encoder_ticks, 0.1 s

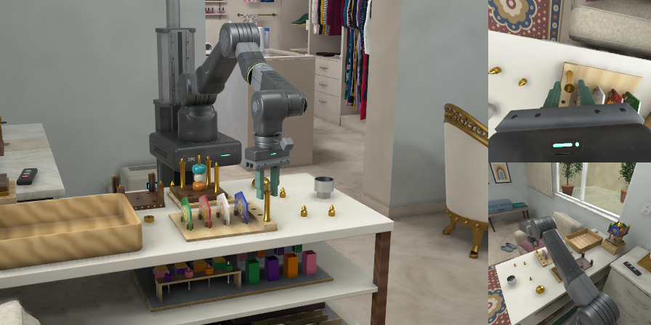R joints 3 70 34 0 75 -13, 782 -104 98, 0 0 -100, 16 -99 0, 34. Torso joints 489. Base. Camera 2105 -822 564, -87 43 -25, 44 90 0
2083,2848,2438,2048,2904,1905,34,489,0,0,2048

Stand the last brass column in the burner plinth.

2083,2848,2437,2048,2904,1905,0,489,0,0,2048
